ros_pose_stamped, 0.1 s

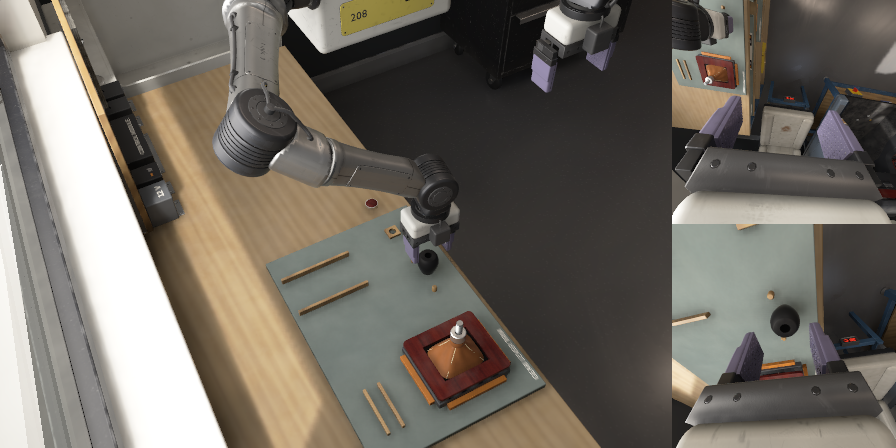R 454 -119 91, 0 0 -100, 4 100 0, 58. L 497 92 443, 0 0 -100, 0 100 0, 94. Camera 1130 -570 1096, -61 24 -75, 44 90 -7
right_pose: {position: {x: 0.4539, y: -0.1193, z: 0.0910}, orientation: {x: 0.021, y: 1.000, z: 0.002, w: 0.000}}
right_gripper: {position: 0.0584}
left_pose: {position: {x: 0.4969, y: 0.0922, z: 0.4434}, orientation: {x: 0.000, y: -1.000, z: 0.000, w: 0.000}}
left_gripper: {position: 0.0940}

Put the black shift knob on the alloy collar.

right_pose: {position: {x: 0.4516, y: -0.1186, z: 0.0837}, orientation: {x: -0.002, y: 1.000, z: 0.002, w: 0.000}}
left_pose: {position: {x: 0.4972, y: 0.0923, z: 0.4435}, orientation: {x: 0.000, y: -1.000, z: 0.000, w: 0.000}}
